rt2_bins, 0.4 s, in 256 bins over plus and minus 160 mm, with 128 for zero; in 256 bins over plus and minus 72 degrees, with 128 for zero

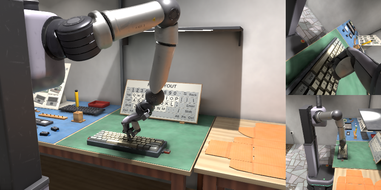R 319 -175 38, 0 1 -100, 0 100 1, 0, tips 18 37 68, 15 36 103, 5 37 63, -8 34 55. Base. Camera -497 -587 421, 89 39 -22, 40 -92 -1

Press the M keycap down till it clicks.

0 128 128 134 128 128 128 255 128 128 128 128 129 128 128 128 128 128 128 128 128 128 128
